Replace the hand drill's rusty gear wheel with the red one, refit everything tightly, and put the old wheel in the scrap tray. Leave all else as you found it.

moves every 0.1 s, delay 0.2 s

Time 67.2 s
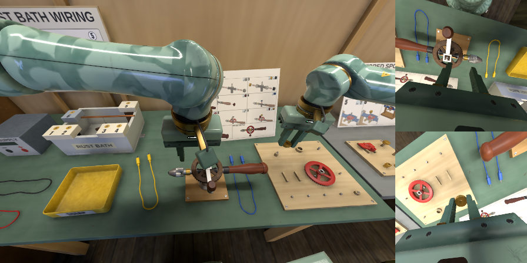C544 R574586325499600499402499520026e629530277 L499573303499599510400499494043e428512289 E488544

R501539500501500500500 L509506501
R500528499
R499513499
R499504499500500500500
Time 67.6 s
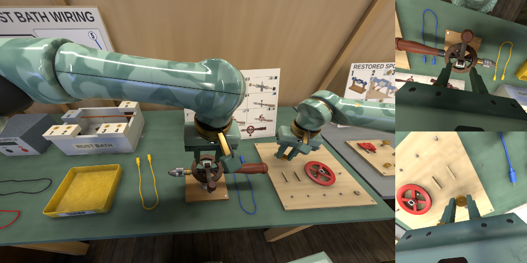C544 R580605326500600500404500526026e630535277 L507578305499599512400500494043e436516291 E488544

hold
R500500500
hold
hold
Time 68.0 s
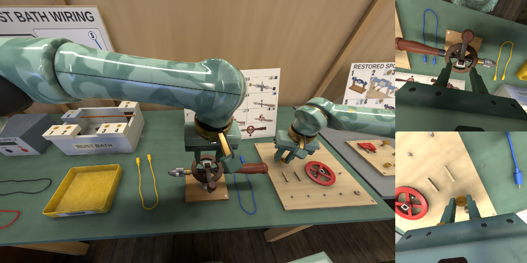C544 R580610326500600500404500526026e629536277 L507578305499599512400500494043e436516291 E488544

hold
hold
R500502499 L500506500500498500496
R500505499 L501513500500497500500
R500507499 L501515499500497500500
